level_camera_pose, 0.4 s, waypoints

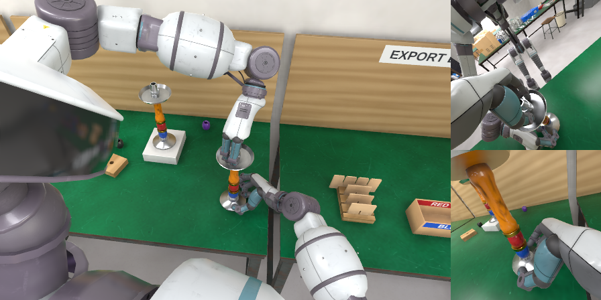R 38 844 579, -77 64 2, 3 0 100, 37, tips 23 18 142, 23 98 144, 9 54 93. L 34 620 580, -1 100 2, 32 -1 95, 34, tips 22 -30 154, 34 -85 155, 9 -84 154. Base. Camera 865, 1 73 69, 100 -1 0
R510711395423564502503500600037t500500500i500500500m500500500 L509655395499600502532499595034t500500500i500500500m500500500 B500500500

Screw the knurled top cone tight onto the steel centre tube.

R509713394423564501502501600035t496501500i499498500 L509655395501600500500500600033t500499500
